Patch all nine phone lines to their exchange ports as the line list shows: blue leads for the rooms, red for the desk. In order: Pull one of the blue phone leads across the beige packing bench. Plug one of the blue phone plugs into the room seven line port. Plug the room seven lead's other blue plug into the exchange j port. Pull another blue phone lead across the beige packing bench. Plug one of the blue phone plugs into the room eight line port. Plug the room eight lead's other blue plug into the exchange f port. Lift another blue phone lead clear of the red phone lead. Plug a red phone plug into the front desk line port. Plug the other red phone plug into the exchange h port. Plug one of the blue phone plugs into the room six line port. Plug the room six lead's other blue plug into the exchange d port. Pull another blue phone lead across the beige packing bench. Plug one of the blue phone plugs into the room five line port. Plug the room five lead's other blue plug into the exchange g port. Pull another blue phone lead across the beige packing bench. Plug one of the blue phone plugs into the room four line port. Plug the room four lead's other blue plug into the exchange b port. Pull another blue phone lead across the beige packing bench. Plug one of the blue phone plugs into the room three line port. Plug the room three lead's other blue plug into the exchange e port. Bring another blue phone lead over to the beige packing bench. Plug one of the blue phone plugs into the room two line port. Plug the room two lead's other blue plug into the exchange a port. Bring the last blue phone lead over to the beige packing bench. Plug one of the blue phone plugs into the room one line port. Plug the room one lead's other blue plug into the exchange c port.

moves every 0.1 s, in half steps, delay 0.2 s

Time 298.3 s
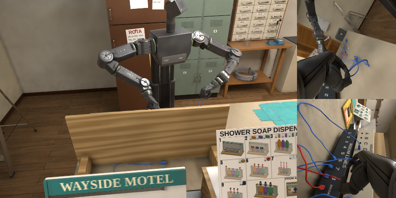C533 R496707527473568432593500463016t514520591i514559592m506537562r492534556l482533550e425637583 L587710575483593467598520508000t514466591i516456592m505462553r491464547l482465542e657665650

L438384466505444525500
L440386468505444525500
L440388468505444523500
L442388466505444523500
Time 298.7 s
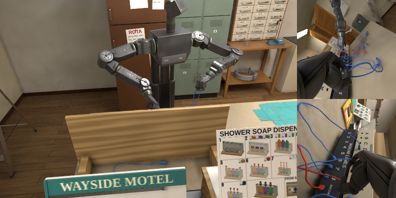C533 R496707527473568432593500463016t514520591i514559592m506537562r492534556l482533550e425637583 L576690569483592465586531540000t514466592i516456592m505462553r491464547l482465542e656664643

L442390464505444521500
L442390466505444521500t505477482
L443394469505446521500e438468381
L447400471505448521500e446428386
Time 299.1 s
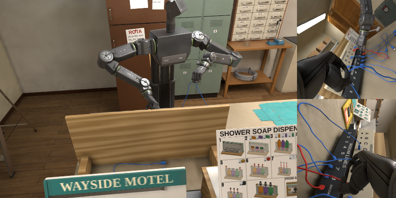C533 R496707527473568432593500463016t514520591i514559592m506537562r492534556l482533550e425637583 L566671562483591463564539566000t514466592i516456592m505462553r491464547l482465542e647667626

L457422476504460515500e463416411
L470444486503472510500e475428440
L485468494501484506500t505477481i505521482e486454468
hold
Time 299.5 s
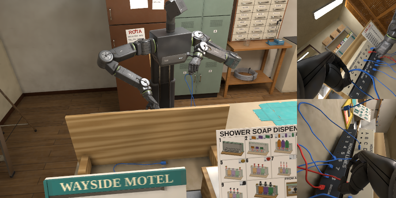C533 R496707526473568432593500463016t514520591i514559592m506537562r492534556l482533550e425637583 L557655557484591461539542582000t514465592i516456592m505462553r491464547l482465542e640656610

Lt504481485i504518486
Lt503485489i503514490m500499499r500499499
Lt502488491i502511492
hold
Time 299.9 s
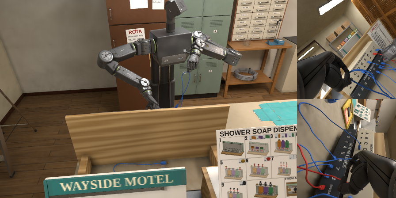C533 R496707527473568432593500463016t514520591i514559592m506537562r492534556l482533550e425637583 L556653556485591461534542584000t514465592i516456592m505462553r491464547l482465542e639653608

Lm500501500
Lt502487492
Lr500501500
hold
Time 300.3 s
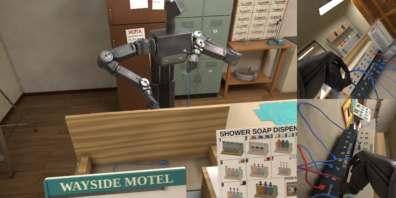C533 R496707527473568432593500463016t514520591i514559592m506537562r492534556l482533550e425637583 L556653556485591461534542584000t514466592i516456592m505462552r492463546l482465542e639653608

hold
hold
hold
hold
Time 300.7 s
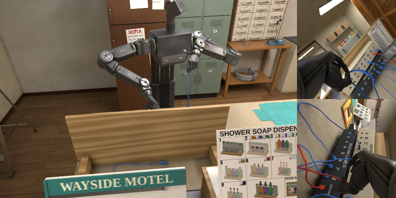C533 R496707527473568432593500463016t514520591i514559592m506537562r492534556l482533550e425637583 L556653556485591461534542584000t514466592i516456592m505462552r492464547l482465542e639653608

hold
hold
hold
hold
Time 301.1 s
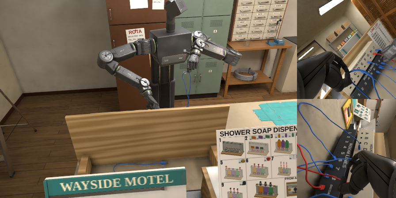C533 R496707527473568432593500463016t514520591i514559592m506537562r492534556l482533550e425637583 L556653556485591461534542584000t514466592i516456592m505462552r492464547l482465542e639653608

hold
hold
hold
hold
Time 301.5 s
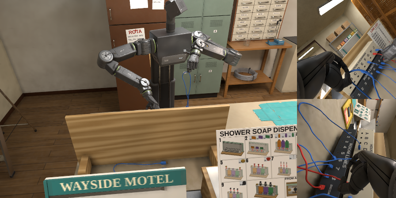C533 R496707527473568432593500463016t514520591i514559592m506537562r492534556l482533550e425637583 L556653556485591461534542584000t514466592i516456592m505462552r492464547l482465542e639653608

hold
hold
hold
hold
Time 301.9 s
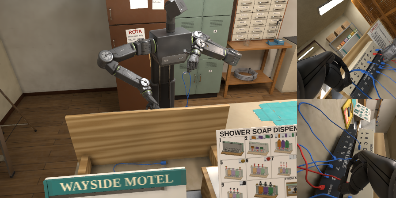C533 R496707527473568432593500463016t514520591i514559592m506537562r492534556l482533550e425637583 L556653556485591461534542584000t514466592i516456592m505462552r492464547l482465542e639653608

hold
hold
hold
hold
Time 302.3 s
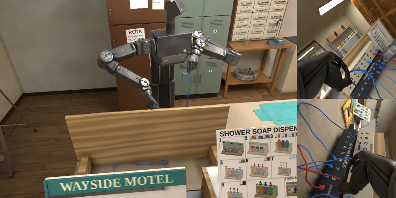C533 R496707527473568432593500463016t514520591i514559592m506537562r492534556l482533550e425637583 L556653556485591461534542584000t514466592i516456592m505462552r492464547l482465542e639653608

hold
L502500498e506498503
L503500490498502502500e509488505
L505502478496504501500e513482508
L508502469496506503500e513488510
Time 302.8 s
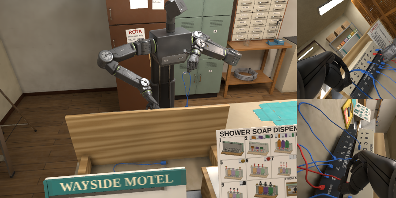C533 R496707527473568432593500463016t514520591i514559592m506537562r492534556l482533550e425637583 L556653556484591461534542584000t514466592i516456592m505462552r492464547l482465542e639652608

L509504457494508503500e509500509
L513506447491510505500e507512511
L514506433489512505500t502486490i502513491m500500501e499526508
L516508423489514507500t503484489i503514490
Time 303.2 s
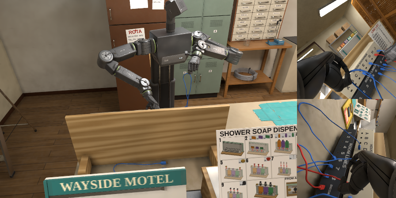C533 R496707527473568432593500463016t514520591i514559592m506537562r492534556l482533550e425637583 L557654549482589459537545582000t514466592i516456592m505462552r492464547l482465542e641651610

L517508415487514506500t503482487i503516488
L517510411487514508500t504480485i504518486
L517508411487514508500t505478483i505519484
L517510413487514508500t505477481i505521482
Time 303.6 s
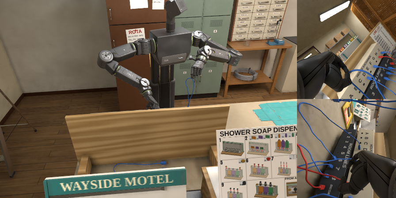C533 R496707527473568432593500463016t514520591i514559592m506537562r492534556l482533550e425636583 L559655535475586456542551575000t514466592i516456592m505462553r492464547l482465542e640654610

L516508421487514506500
L515506431489512505500
L511504443491508505500
L510504455493506505500
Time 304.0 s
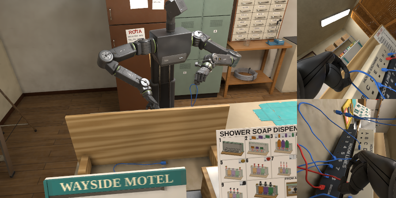C533 R496707527473568432593500463016t514520591i514559592m506537562r492534556l482533550e425636583 L561657520468582453546557568000t514466592i516457592m505462553r492464547l482465542e637654607

L512512471494504503500
L514522488498504502500t505476481
L517542508500502498500
L521560525504500497500t504480485i504517486m500500499e518516520
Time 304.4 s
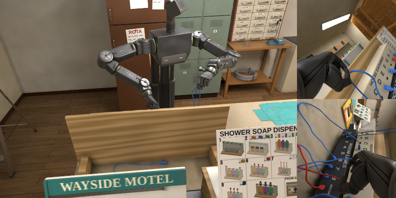C533 R496707526473568432593500463016t514520591i514559592m506537562r492534556l482533550e425636583 L563659512464579451547561564000t514466592i516457592m505462553r492464547l482465542e636653606

L524576535507500495500t503484489i503514490m500499499r500499499e523522529
L527582538507500493500t503487491i503512492
L527584538509500493500
L527586540509500493500
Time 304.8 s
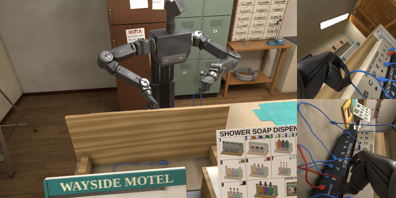C533 R496707527473568432593500463016t514520591i514559592m506537562r492534556l482533550e425637583 L567669516465581453549558565000t514466592i516456593m505462552r492464546l482465542e639657610

L529588542511500493500r500500501
L532588546511500493500
L538588551511500491500m500501501
L541588558513502490500
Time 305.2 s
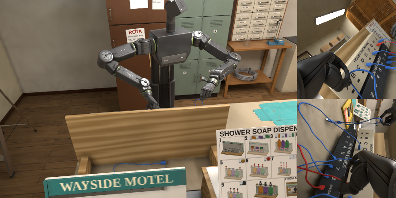C533 R496707527473568432593500463016t514520591i514559592m506537562r492534556l482533550e425636583 L572685522469585458551552568000t514466592i516456593m505462552r492463546l482465542e643662617

L546588564516502488500
L550590569518500486500t503485490i503513490
L551588571520500486500
L551588573520500486500t503483488i503515489
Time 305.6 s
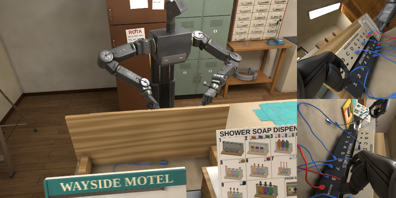C533 R496707527473568432593500463016t514520591i514559592m506537562r492534556l482533550e425636583 L579700532474590465554544572000t514466592i516456593m505463553r492463547l482465542e648665625

L551586573520500486500t503485490i503513491
L551586573520500486500t503483488i503515489
L553584571518500486500t503486491i503512491
L553582573518500486500
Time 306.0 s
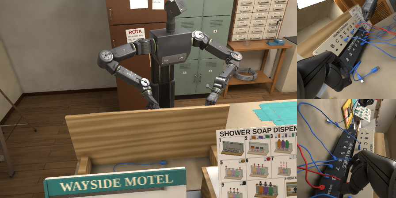C533 R496707527473568432593500463016t514520591i514559592m506537562r492534556l482533550e425636583 L588716545482595475557530576000t514466593i516456593m505463553r492463547l482465542e652666634

L553576573518500486500
L553574573518500488500
L553570573516500488500e514492532
L553570573516500488500
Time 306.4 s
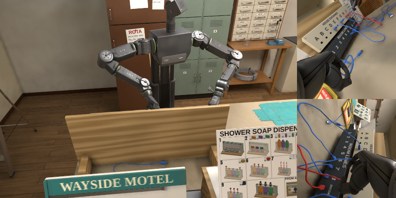C533 R496707527473568432593500463016t514520591i514559592m506537562r492534556l482533550e425636583 L598730557490598486559518579000t514466593i516456593m505463553r492463547l482465542e654666641

L551566571516502488500
L550562567515500490500
L540548553511500491500
L527534540509500493500t503487491i503511492
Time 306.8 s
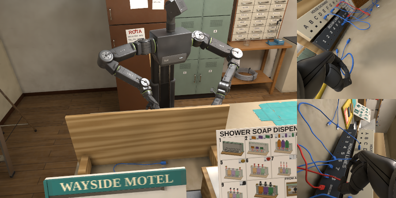C533 R496707527473568432593500463016t514520591i514559592m506537562r492534556l482533550e425637583 L607743570496600495560506580000t514466593i516456593m505463553r492463547l482465542e656665647

L515518522t502493494i502505495m500500502r500501501l500500501
L507508511t501504498i500494498m500501506r500502505l501501503
Lt500513499i498486499l501502506
Lt499516499i497484500m500501507l500501504
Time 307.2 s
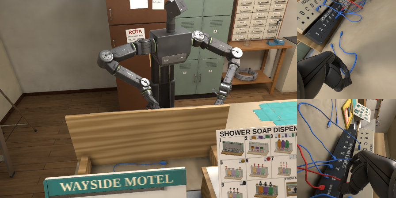C533 R496707527473568432593500463016t514520591i514559592m506537562r492534556l482533550e425637583 L612749576500600500560500580000t515466592i517456592m505463554r492464548l482465543e657665649

Lt499512500i497489501m500500505
Li499496500r500500502l500500501
Lt500501500l500500501
hold
